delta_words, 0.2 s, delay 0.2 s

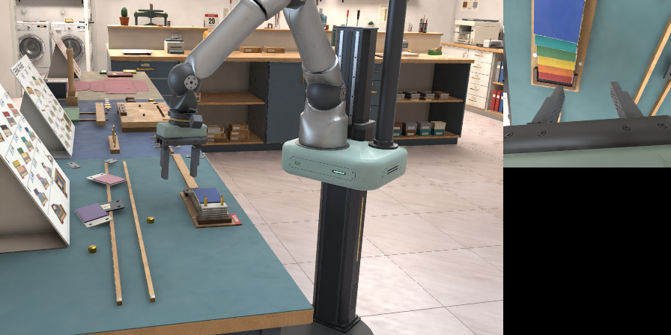R -160 405 1332, -5 100 -2, -85 -6 -53, 65. Camera 471, 1 28 96, 100 -4 0

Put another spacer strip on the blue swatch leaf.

R left 76 down 7 away 98 tipaway 1 ccw 16 tipleft 4
